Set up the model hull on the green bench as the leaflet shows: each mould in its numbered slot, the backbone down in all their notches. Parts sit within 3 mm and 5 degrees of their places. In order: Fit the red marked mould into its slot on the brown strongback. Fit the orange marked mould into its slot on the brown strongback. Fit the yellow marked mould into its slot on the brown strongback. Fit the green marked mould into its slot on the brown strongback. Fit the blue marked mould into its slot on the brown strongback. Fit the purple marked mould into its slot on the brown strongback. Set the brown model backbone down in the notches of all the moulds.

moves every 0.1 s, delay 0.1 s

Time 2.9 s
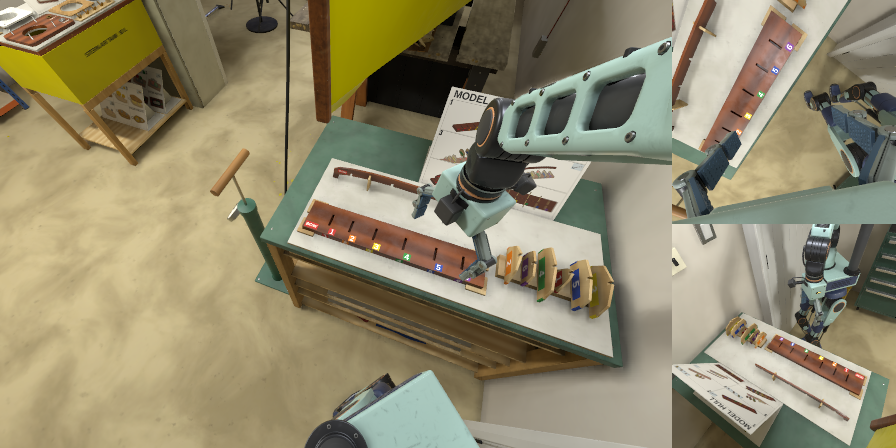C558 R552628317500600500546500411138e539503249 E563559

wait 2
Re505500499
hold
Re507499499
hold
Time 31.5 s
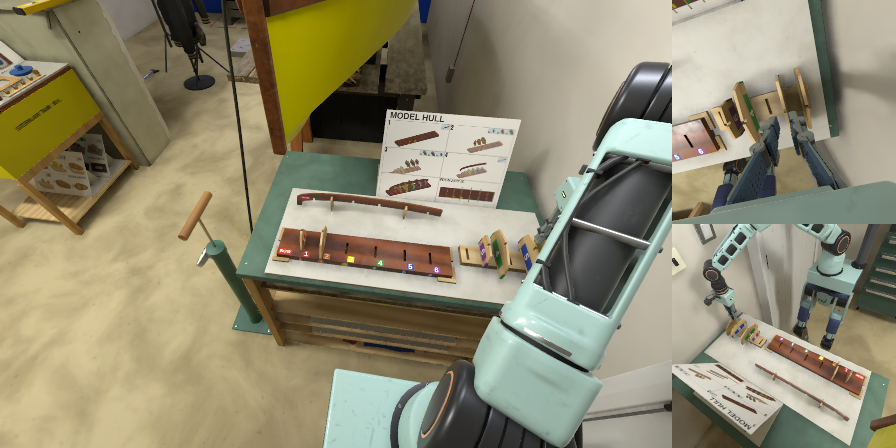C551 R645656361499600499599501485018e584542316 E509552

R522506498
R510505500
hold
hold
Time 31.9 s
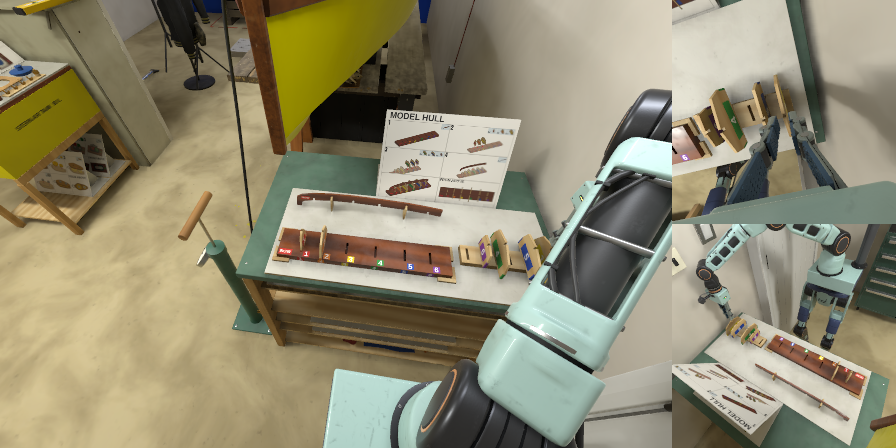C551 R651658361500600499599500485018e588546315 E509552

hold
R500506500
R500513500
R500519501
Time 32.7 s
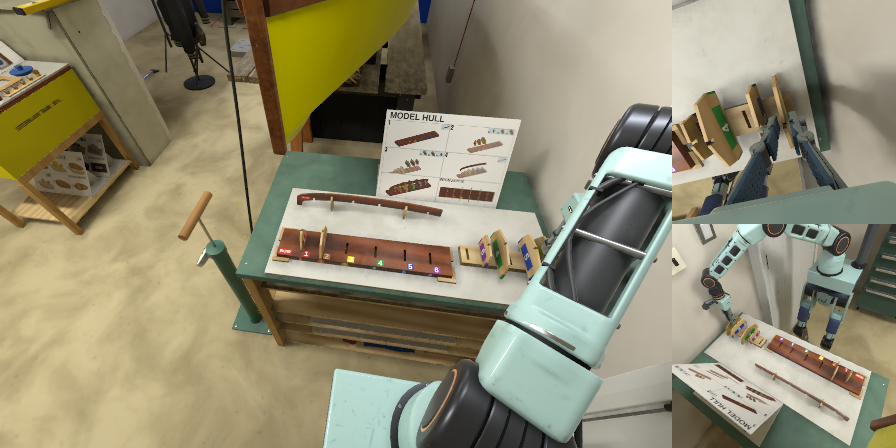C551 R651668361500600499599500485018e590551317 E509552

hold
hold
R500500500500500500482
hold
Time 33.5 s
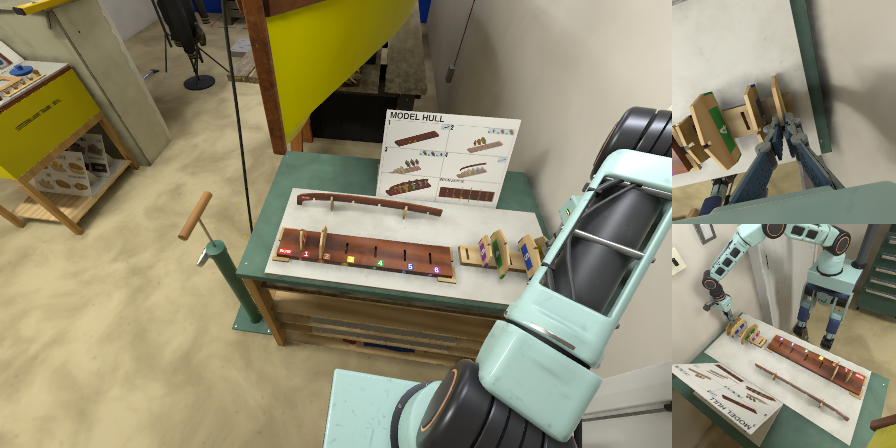C551 R651669361500600499599500485005e591552318 E509552

hold
hold
R500492500
R500482500
R498469500
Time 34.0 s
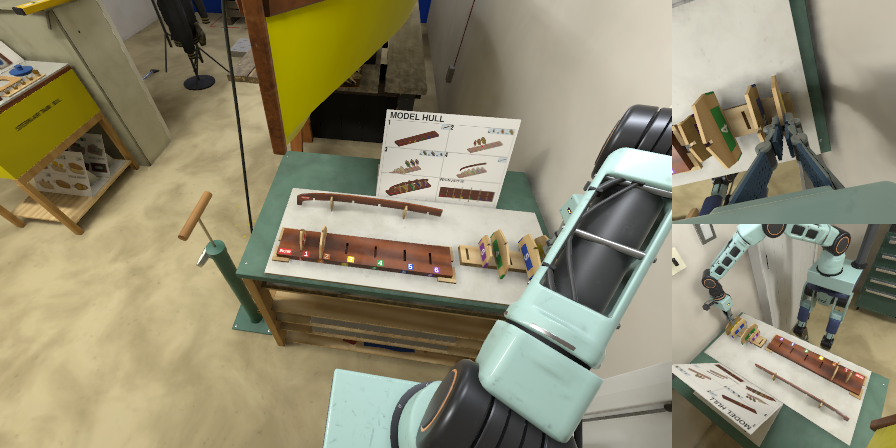C551 R651666361500600500599500485005e590550317 E509552

R494460500e485476496
R484456501e479471496
R473460503e475469493
R462472504
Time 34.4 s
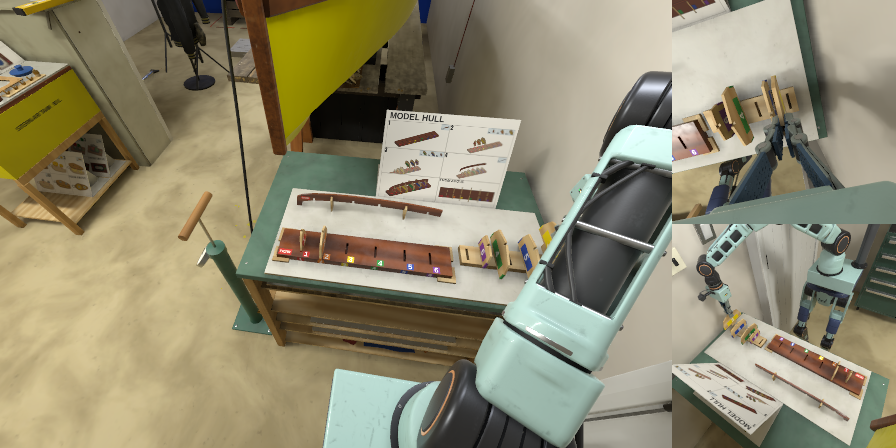C551 R646650361500600500599500485005e584542315 E509552

R454484504
R450492504
R448497504
R448500504
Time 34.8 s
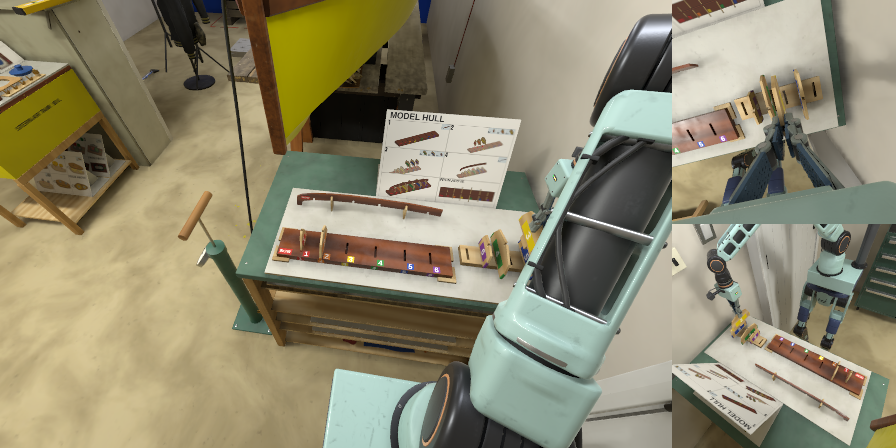C551 R623643363501600500599499485005e568527312 E509552

R448503505
R448504505
R449505504
R449506504
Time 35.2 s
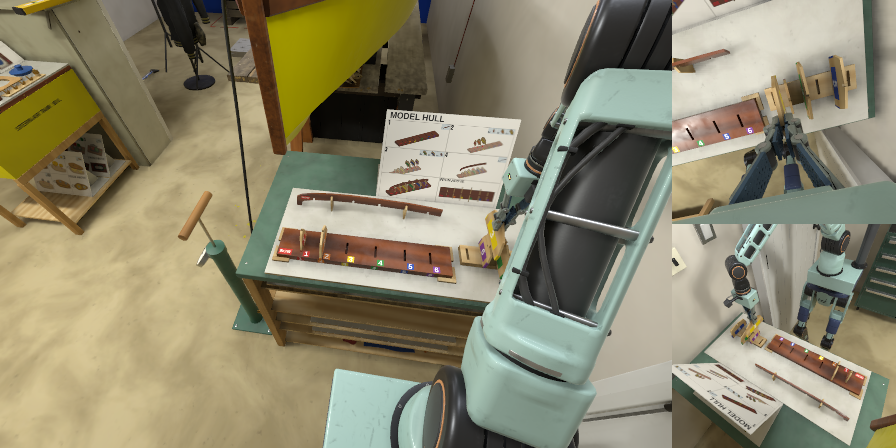C551 R601645365501600500599499485005e557521311 E509552

R449506504
R449506504
R449506504
R450506505
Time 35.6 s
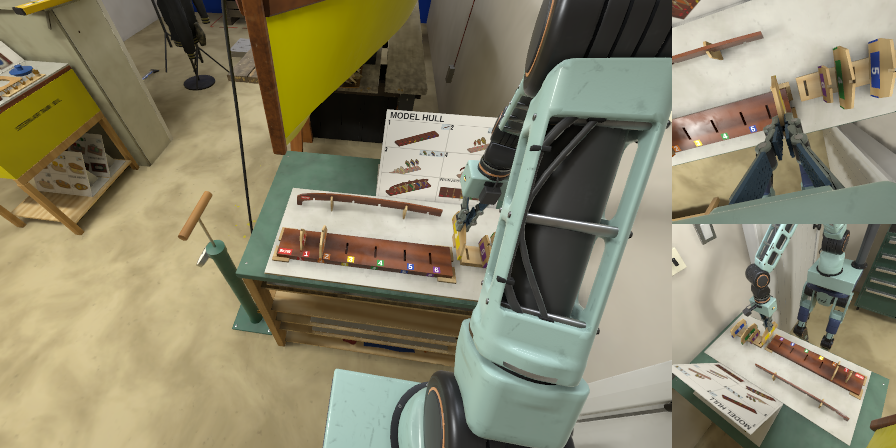C551 R578648367501600500599499485005e547519310 E509552

R448506505
R448506504e473499501
R448506504
R448506504
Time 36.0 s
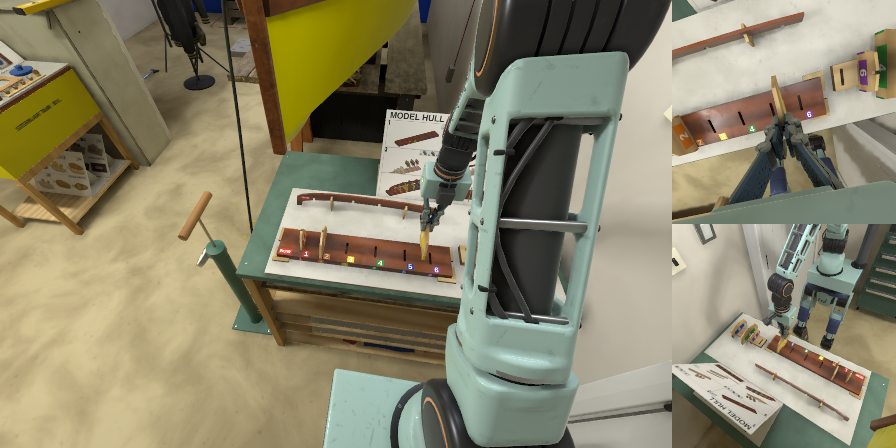C551 R559650369500600499599500485005e538519310 E509552

R449506504
R449506504
R449506504
R449506504
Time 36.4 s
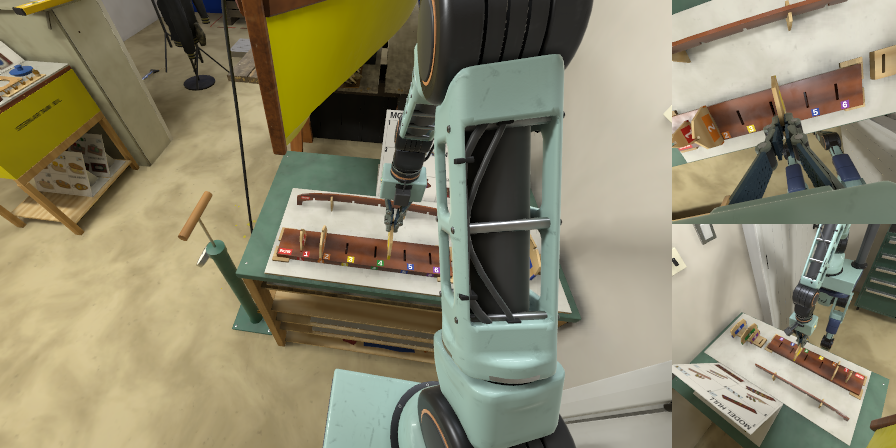C551 R536653371501600499599499485005e527520311 E509552

R450506504
R452508504
R458511504
R473514503
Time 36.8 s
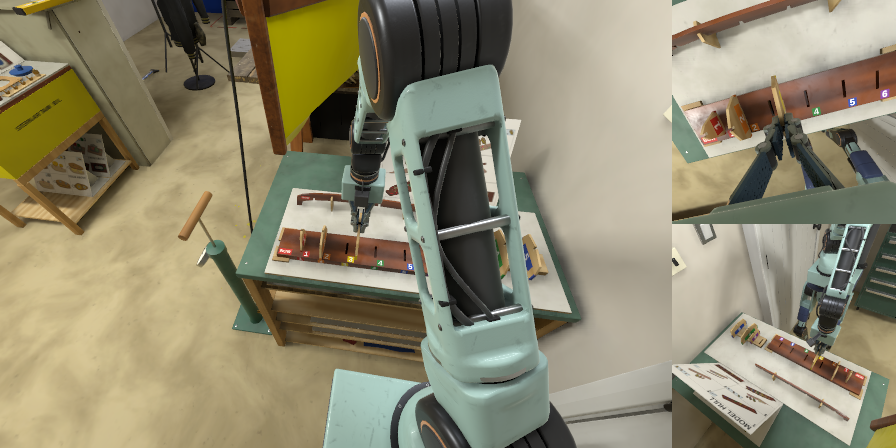C551 R515656373501600499599499485005e517523312 E509552

R487514501
R496509500
R499503500
hold
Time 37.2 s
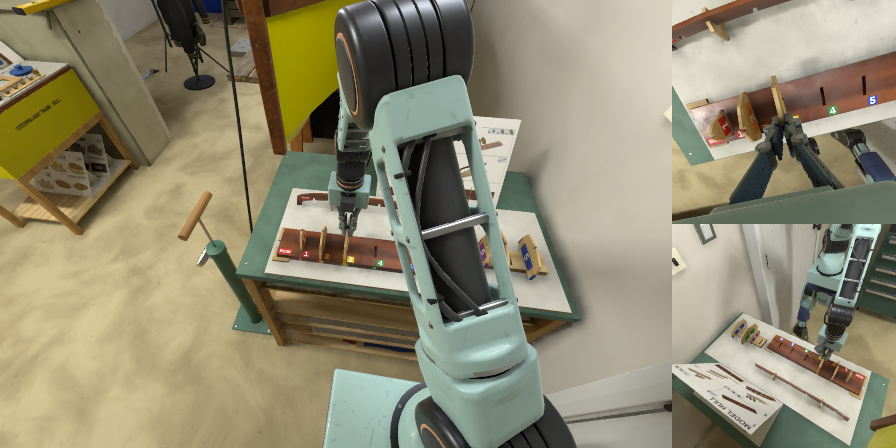C551 R509661374500600500599500485005e513526314 E509552

hold
R500505500
R500509500
R500511500
R500510500
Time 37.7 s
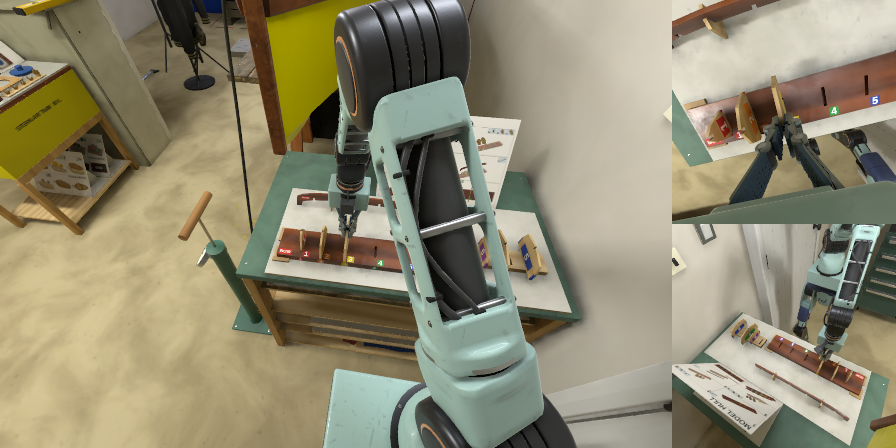C551 R509664373500600499599500485005e513528316 E509552

R500511500
R500513500
R500508500
R500503500
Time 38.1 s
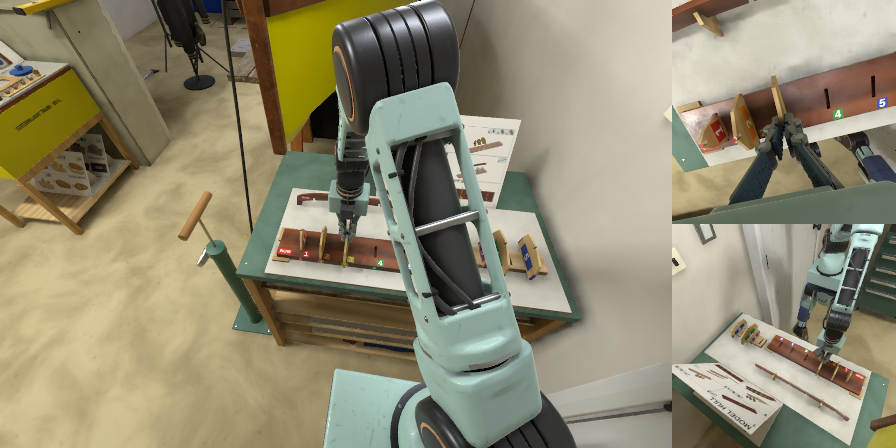C551 R509668374500600499599500485005e512530318 E509552

hold
hold
R500502500500500500512
hold
hold
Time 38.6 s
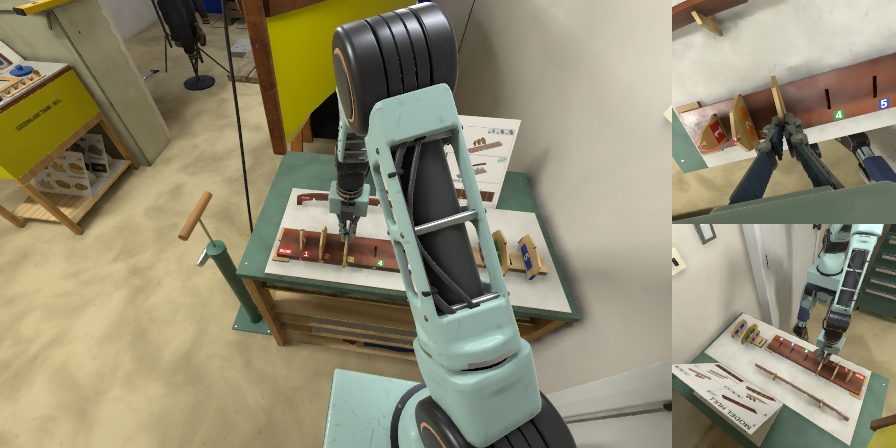C551 R509669374500600499599500485006e512531318 E509552

hold
hold
hold
R500492500
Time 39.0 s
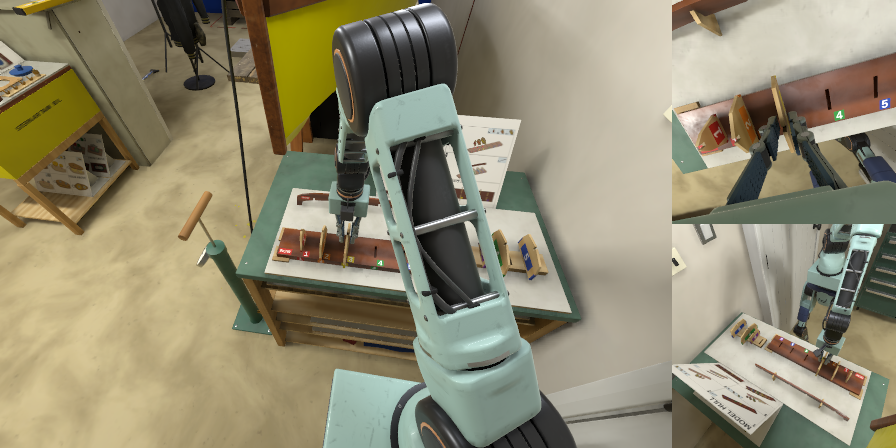C551 R509669374500600499599500485018e512531318 E509552

R501482500
R506473499
R515471499
R530480499
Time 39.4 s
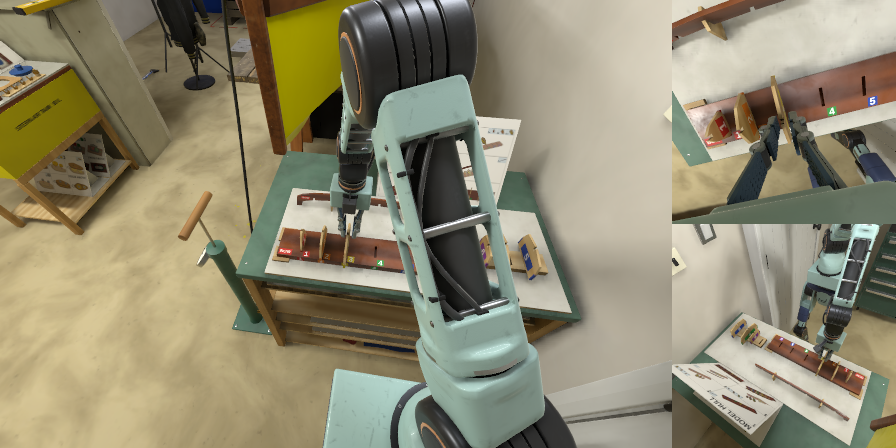C551 R512659373500600500599500485018e515525313 E509552

R543491497
R551498497
R553500497e523497502
R555500496
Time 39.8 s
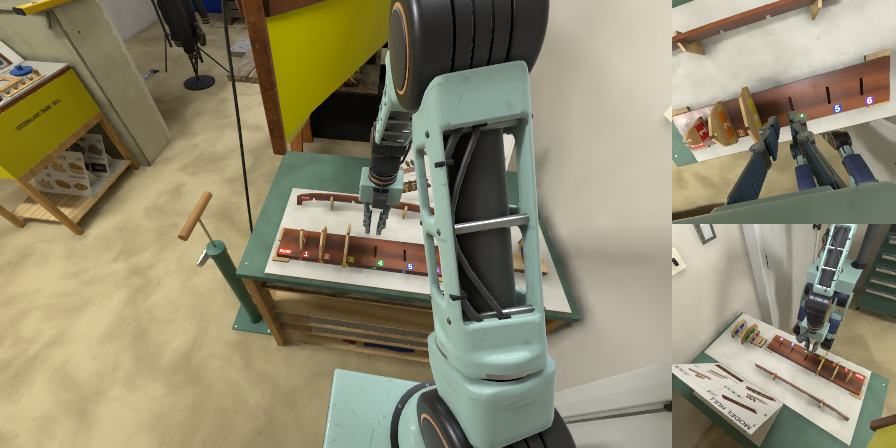C551 R530657372500600500599500485018e523522313 E509552

R554500496
R554500497
R554500497
R554500496
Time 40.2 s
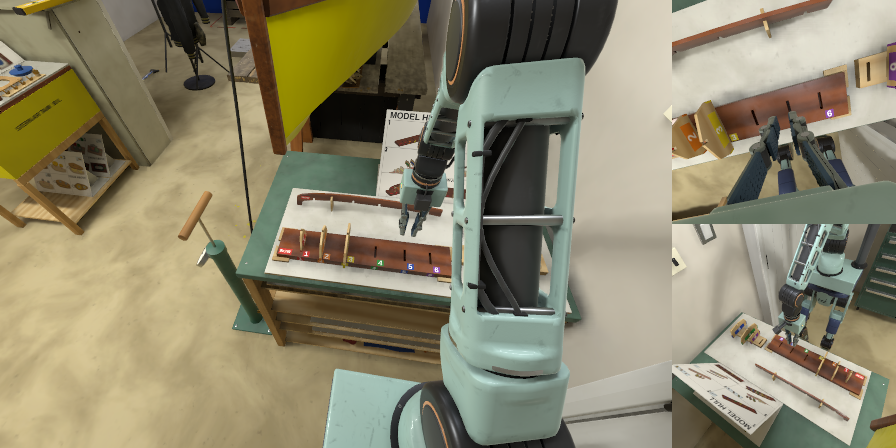C551 R557656370500600499599500485018e537522314 E509552

R554500496
R555500497
R554501497
R553500497
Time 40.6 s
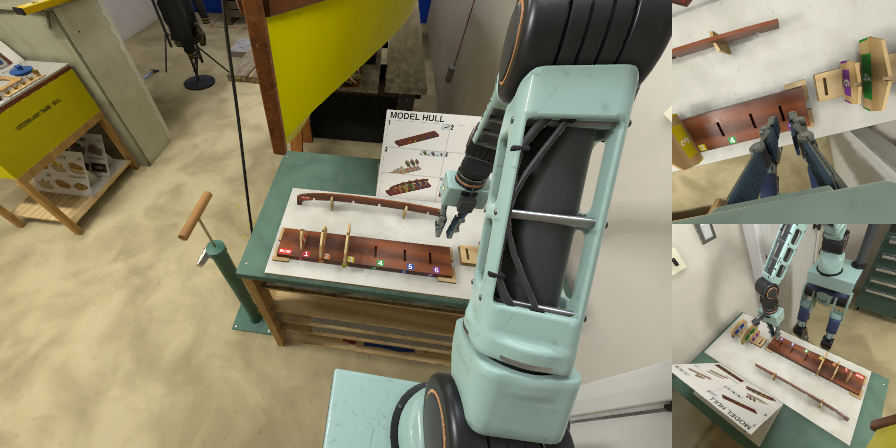C551 R580657368499600499599500485018e550524315 E509552

R554500496
R555500496
R554500496
R551501497
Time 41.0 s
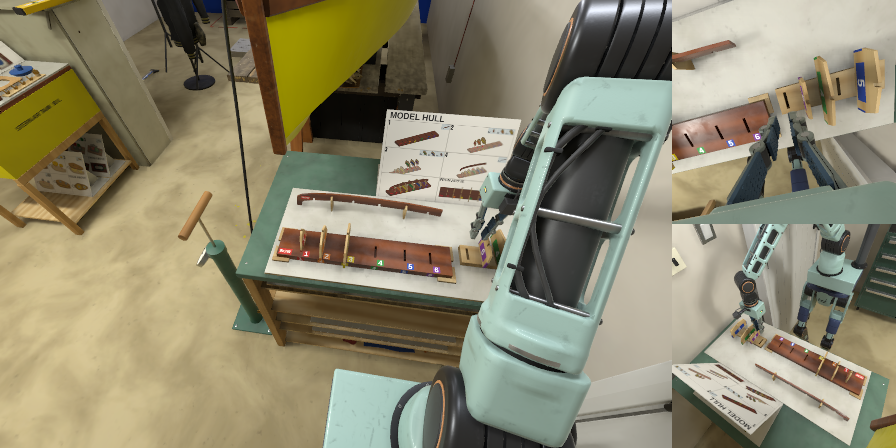C551 R604657367499600499599501485018e563528316 E509552

R548501497e522514503
R535504498
R521506499
R510505500
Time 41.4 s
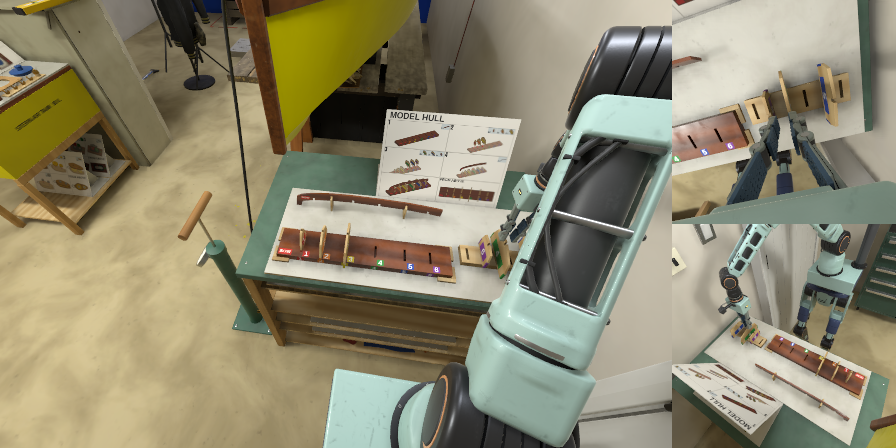C551 R620658366499600499599501485018e571534317 E509552

hold
R500500500
hold
R500501500
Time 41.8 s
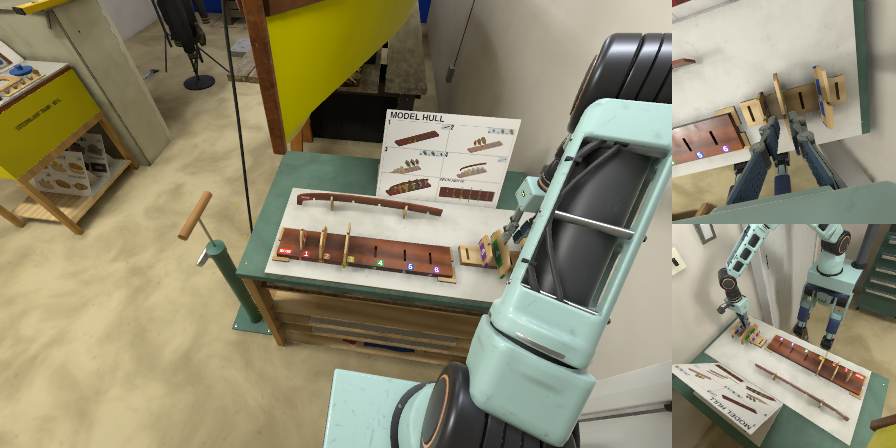C551 R620658366500600499599500485018e571534317 E509552

R500506500
R500512500
R500518500
R500521500
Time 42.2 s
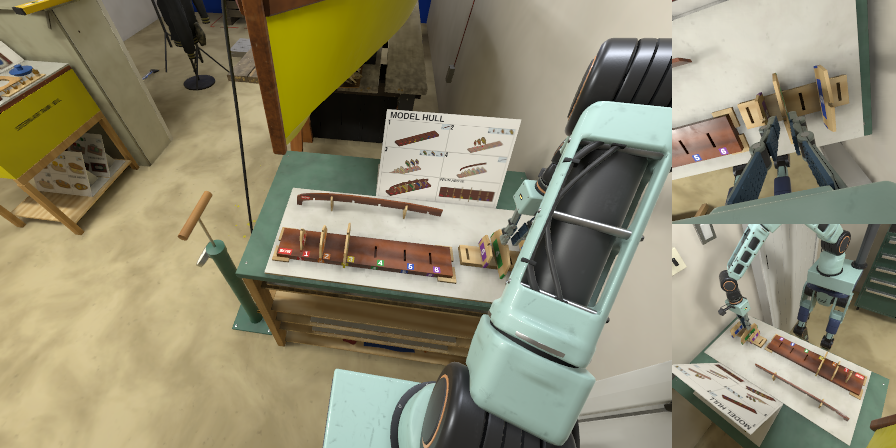C551 R621663366500600499599500485018e572537319 E509552

R500520500
R500515500
R500508500
hold
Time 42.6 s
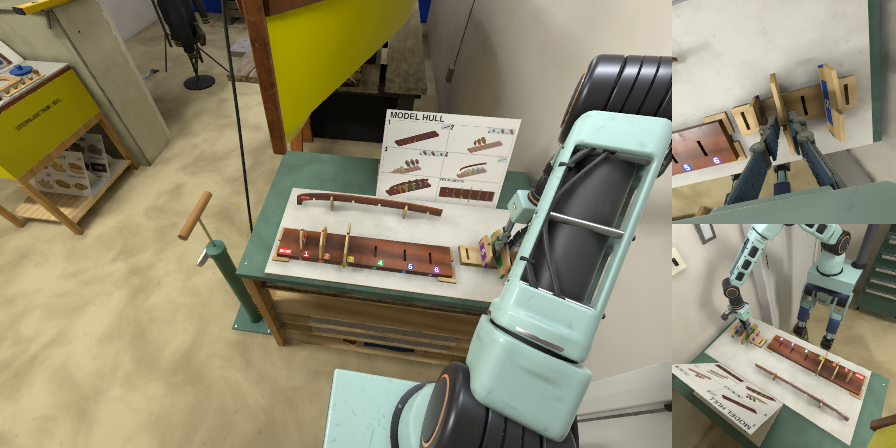C551 R620670365500600499599500485018e574540321 E509552

hold
R501499500500500499482
hold
R500500500500500500500
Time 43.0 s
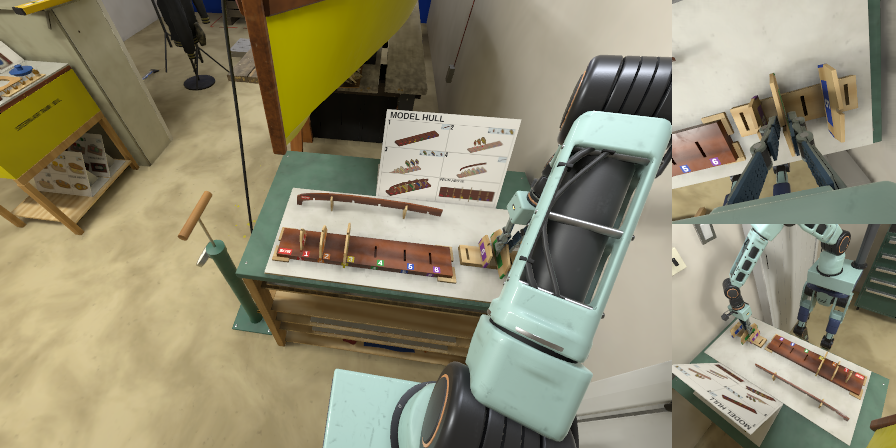C551 R621670365501600499599499485012e574540321 E509552

hold
hold
hold
hold
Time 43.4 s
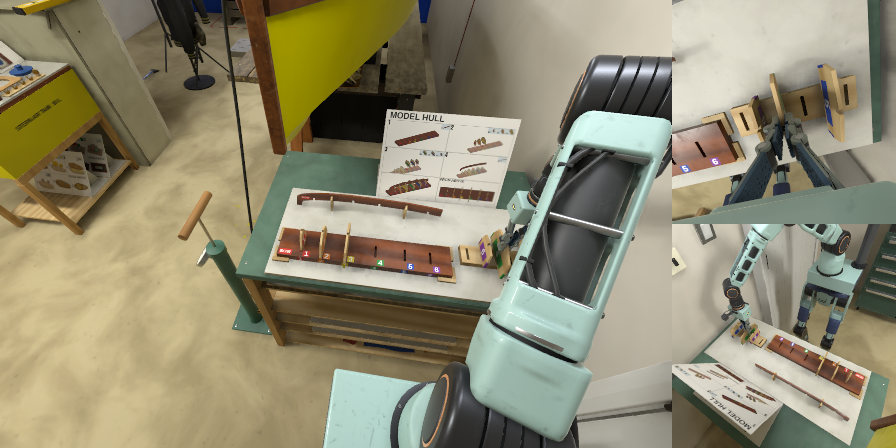C551 R621670365500600499599499485005e574540321 E509552

hold
R500492500
R499481500
R496467500
R492458500
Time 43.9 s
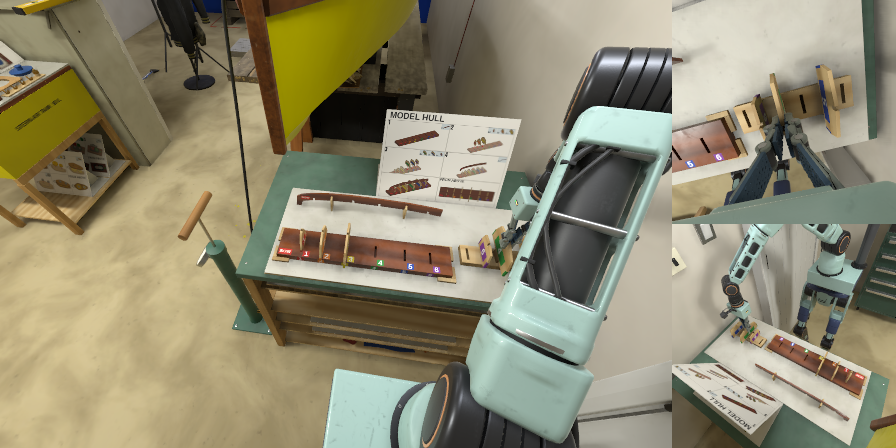C551 R620662365501600500599499485005e572535318 E509552

R482458501
R471465502
R462481502
R456495502
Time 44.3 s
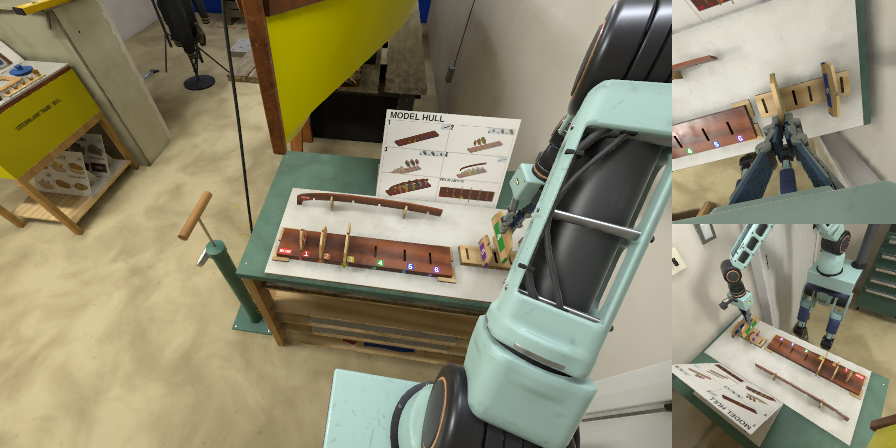C551 R609648366501600500599499485005e562525313 E509552

R451504503
R447506502
R446506502
R446506503
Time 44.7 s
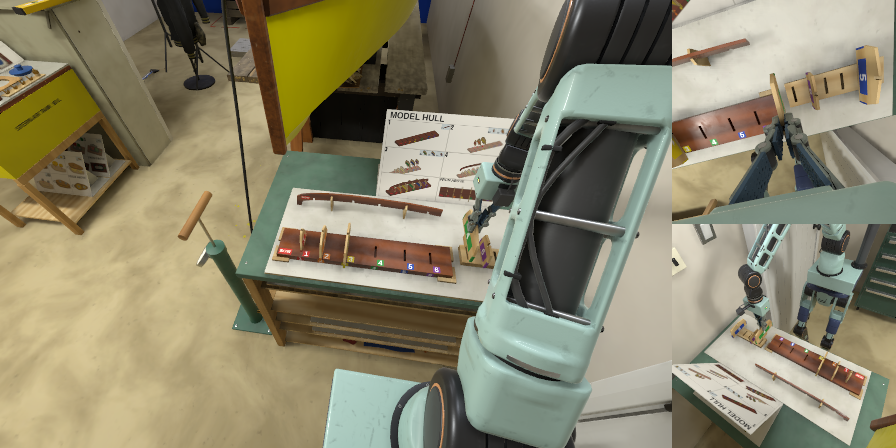C551 R586650367501600500599499485005e551521312 E509552

R446506503
R447507502e473497501
R447507502
R446507503
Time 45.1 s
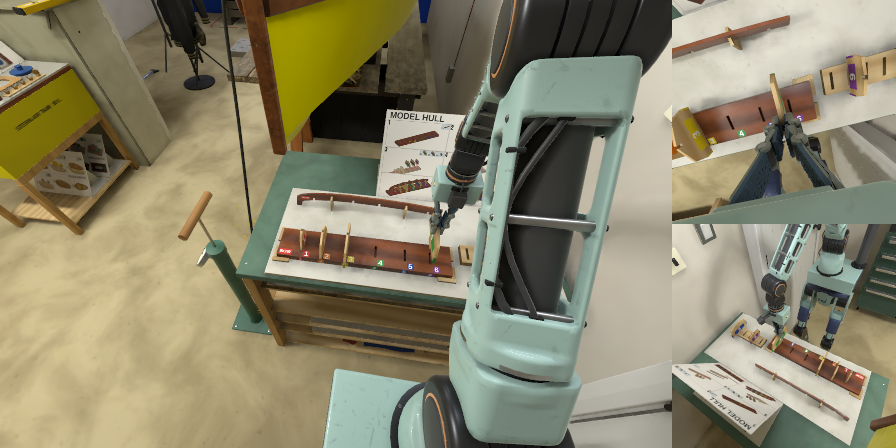C551 R563653369501600499599499485005e540520312 E509552

R445507503500500501500
R447507503
R449508502
R455511502
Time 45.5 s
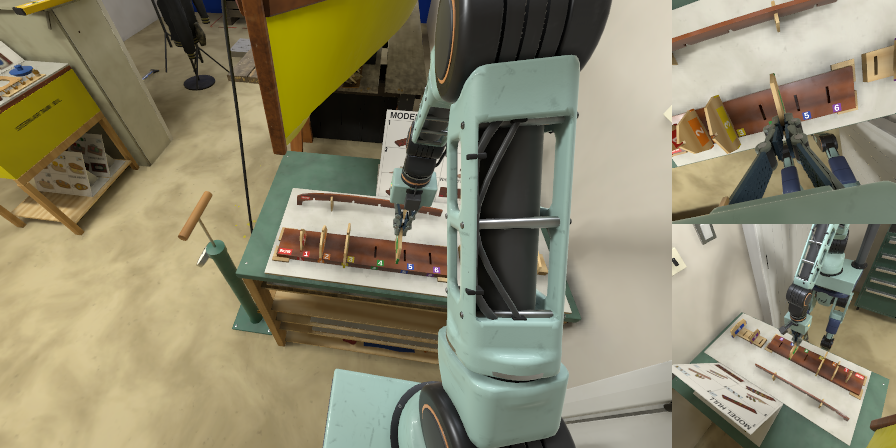C551 R540656370501600499599499485005e529521312 E509552

R469514501
R485515501
R496510500
hold
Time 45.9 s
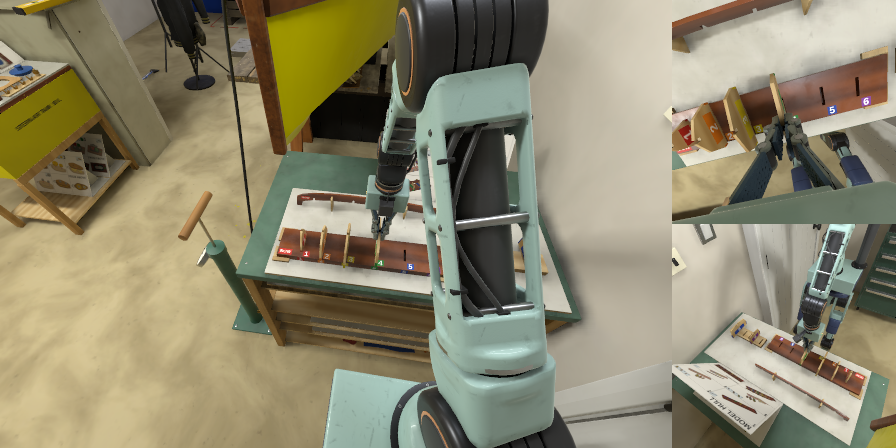C551 R531662370500600499599500485005e524524315 E509552

R500500500
hold
hold
R500504500
R501509500
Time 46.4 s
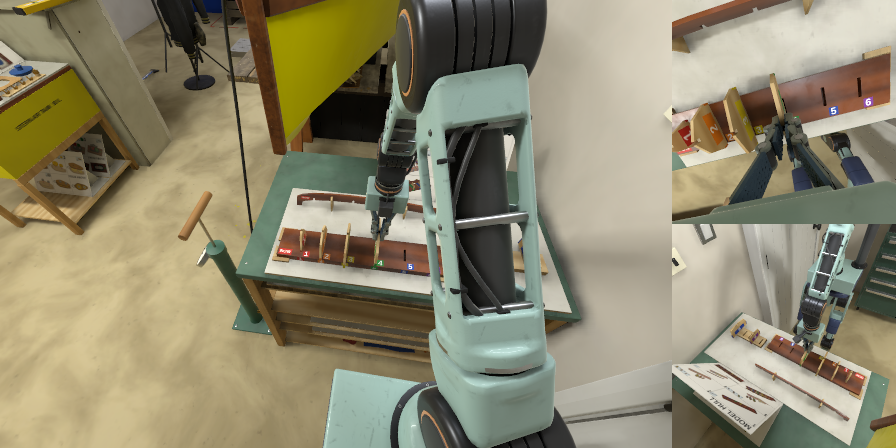C551 R531662370500600499599500485005e525524315 E509552

R501511500
R500510500
R500511500
R500513500
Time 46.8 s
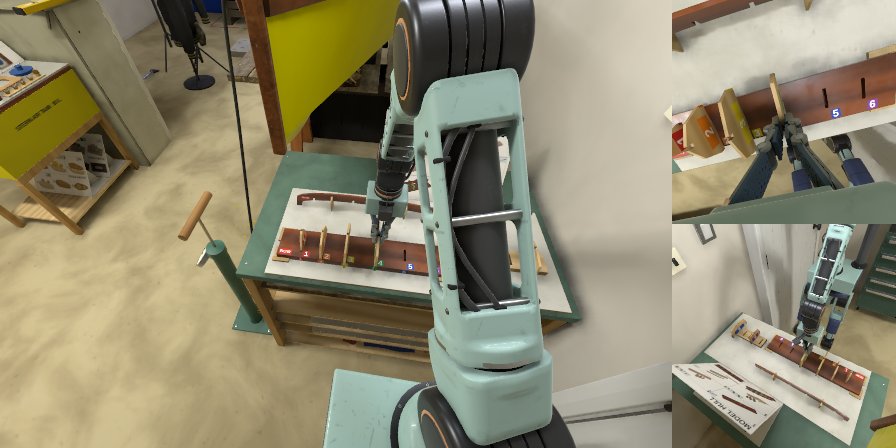C551 R531666370500600499599500485005e525526317 E509552

R500509500
hold
hold
R500502500500500500512
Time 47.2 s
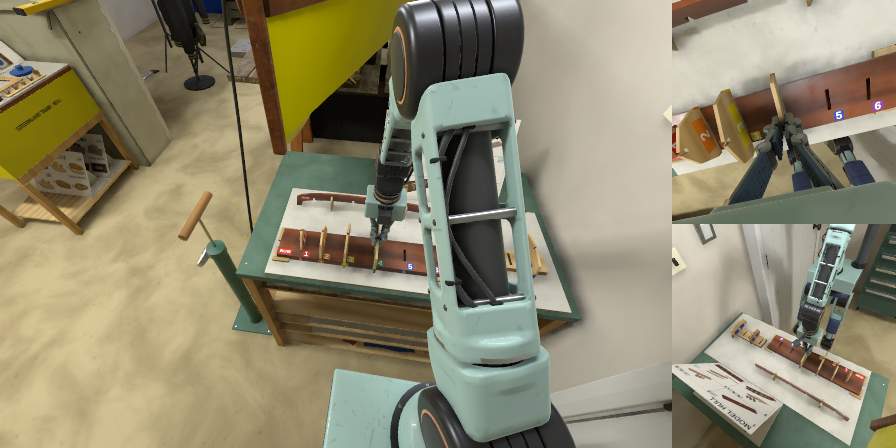C551 R531669370500600499599500485005e525528320 E509552

hold
hold
hold
hold
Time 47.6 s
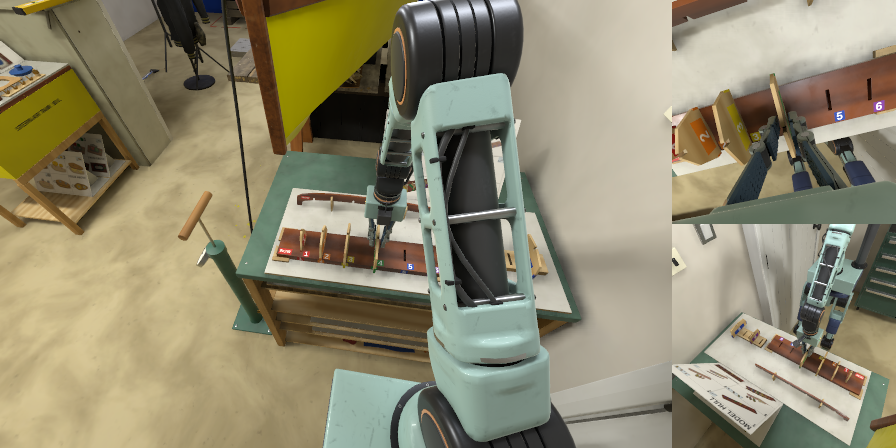C551 R531670370500600499599500485018e525528320 E509552

R500500500
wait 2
R500492500
R501482500
R506474500
R514472499
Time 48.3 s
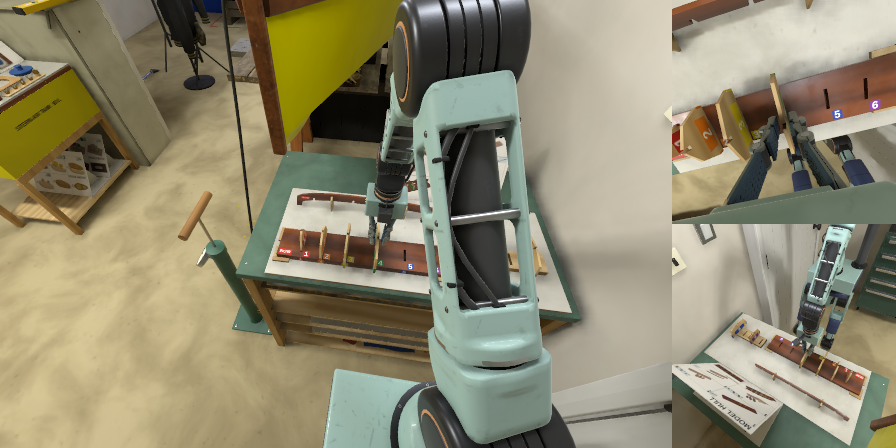C551 R532664370500600499599500485018e526524316 E509552

R529480498
R542491497
R550498497
R553500497
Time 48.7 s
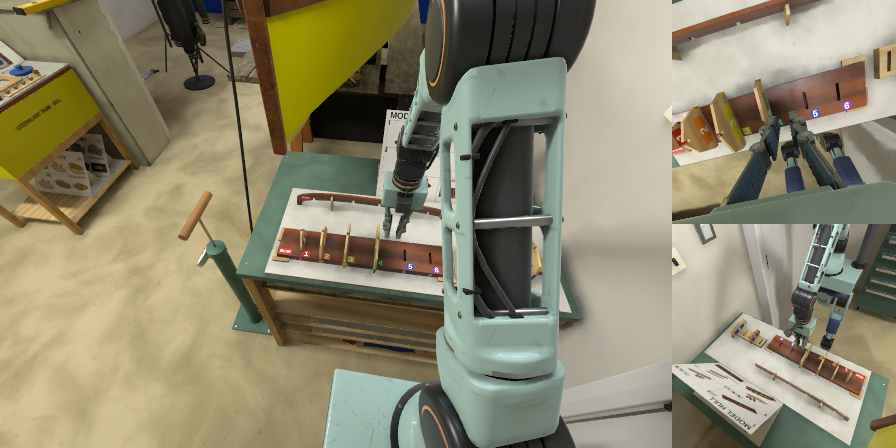C551 R545657369500600499599500485018e534521313 E509552

R554501496e524503503
R554501497
R554500497
R554500496
